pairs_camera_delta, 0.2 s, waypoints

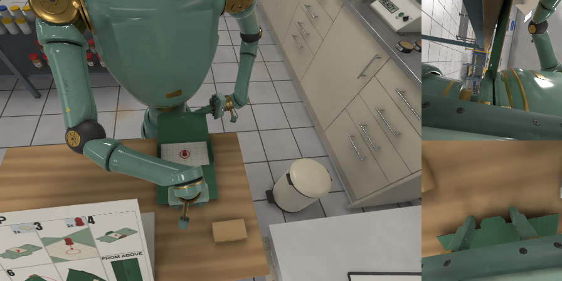R -71 208 710, -8 53 84, -99 7 -13, 60. L -54 -117 931, -88 34 -33, 7 -58 -81, 1. Base. Camera 727, 8 -53 -84

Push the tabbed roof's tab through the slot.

R: position x=+0 y=-1 z=+1 rotation rx=+0.1 ry=+0.3 rz=-0.1 grip=-1 | L: position x=+0 y=-3 z=-7 rotation rx=+5.9 ry=-0.4 rz=+0.5 grip=-1 | base forward=+0 left=+0 turn_left=+0.0
